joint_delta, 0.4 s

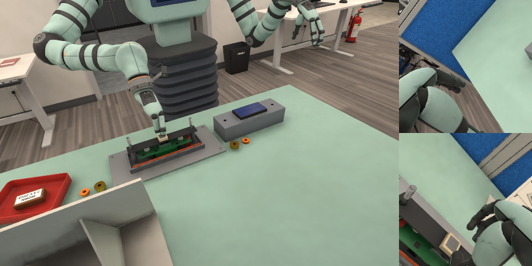R joints 36 51 -46 104 51 -79 79, 502 -229 938, 1 1 -100, 100 -1 1, 23, tips 14 15 90, 14 64 91, 5 37 62. L joints 17 17 18 128 75 -140 54, 413 329 1054, 0 0 -100, -100 0 0, 81, tips 13 10 103, 18 -89 104, 3 -90 105. Torso joints 358. Base. Camera 1010 -301 1293, -75 27 -60, 40 91 -9

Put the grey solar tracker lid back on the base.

R500500500500500500500542t501478513i503521514m498537542 B500500500
